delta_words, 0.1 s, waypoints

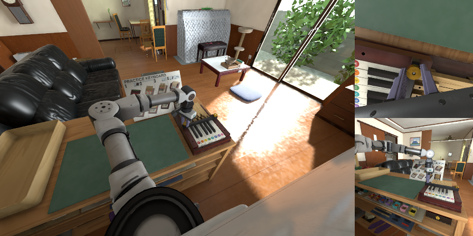R 49 560 491, -1 100 -1, -74 0 67, 27. Base. Camera 662, 0 72 69, 100 0 0

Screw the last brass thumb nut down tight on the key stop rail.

R right 0 tipaway 0 open 7 B500500500
